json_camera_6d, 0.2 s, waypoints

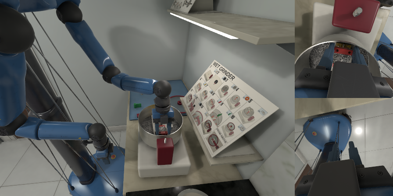R -212 326 722, 3 80 59, 8 59 -80, 26. L 76 165 659, 6 91 42, -100 8 -3, 45. Base. Camera 758, -4 -80 -59
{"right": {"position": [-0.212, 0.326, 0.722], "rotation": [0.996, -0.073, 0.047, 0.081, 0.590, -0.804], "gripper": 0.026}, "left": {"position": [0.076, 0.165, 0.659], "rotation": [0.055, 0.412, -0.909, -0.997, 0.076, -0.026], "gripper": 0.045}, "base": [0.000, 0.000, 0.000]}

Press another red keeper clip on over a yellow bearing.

{"right": {"position": [-0.212, 0.326, 0.722], "rotation": [0.996, -0.073, 0.046, 0.081, 0.590, -0.804], "gripper": 0.026}, "left": {"position": [0.077, 0.174, 0.665], "rotation": [0.059, 0.411, -0.910, -0.997, 0.078, -0.029], "gripper": 0.035}, "base": [0.000, 0.000, 0.000]}
